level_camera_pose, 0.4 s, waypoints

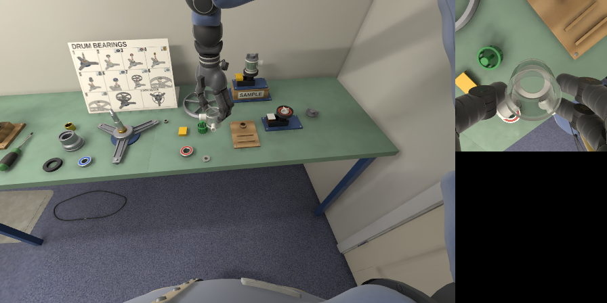R -54 450 560, -1 100 0, 77 0 -64, 50, tips 0 -36 176, 15 36 178, -15 37 178. Base. Camera 605, 0 77 64, 100 0 0
R487613390499600500577500436050t500500500i500500500m500500500 B500500500

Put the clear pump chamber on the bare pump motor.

R521610403499600499579500439036t500524492i500481495m500480495
